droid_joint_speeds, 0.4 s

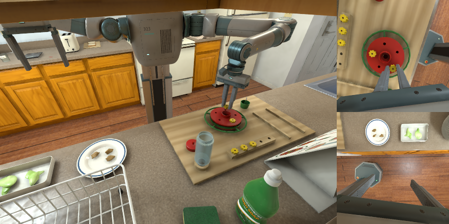R joints 19 105 5 124 -64 101 -145, 353 -489 316, 0 0 -100, 0 -100 0, 128. L joints 89 55 -96 125 85 -84 13, 489 263 78, 1 0 -100, -85 -53 0, 24. Torso joints 780. Base. Camera 1059 -147 519, -79 16 -59, 22 98 -3

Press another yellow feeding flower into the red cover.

[0.00, 0.00, 0.00, 0.00, 0.00, 0.00, 0.00, 0.00, -0.01, 0.00, 0.00, 0.00, -0.01, 0.00, 0.00, 1.00, 0.000, 0.000, 0.000, 0.000]
